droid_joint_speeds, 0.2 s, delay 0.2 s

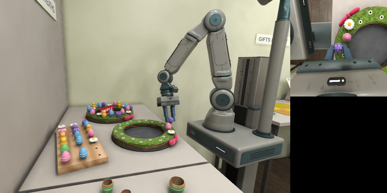R joints 41 7 13 142 21 43 -138, 317 -73 78, -1 31 -95, 100 5 0, 28. Torso joints 464. Base. Camera 753 641 358, -37 -91 -19, -93 37 3

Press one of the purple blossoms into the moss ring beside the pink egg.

[0.00, 0.07, 0.00, 0.01, 0.01, -0.08, -0.03, 0.85, 0.000, 0.000, 0.000, 0.00]
